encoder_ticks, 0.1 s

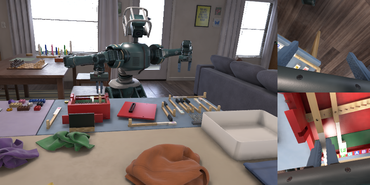R joints 111 105 -102 123 -89 101 44, 281 -456 101, 0 0 -100, -43 -90 0, 12. L joints 109 78 -86 131 -72 104 -125, 311 301 180, 1 0 -100, 0 100 0, 110. Torso joints 265. Base. Camera 1450 -1042 507, -76 58 -30, 60 80 4
3314,3239,891,3448,1033,3192,2551,12,3288,2938,1071,3540,1224,3229,630,110,265,0,0,2048

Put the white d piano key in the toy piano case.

3286,3248,864,3452,1006,3140,2544,0,3288,2938,1071,3540,1224,3229,630,110,265,0,0,2048
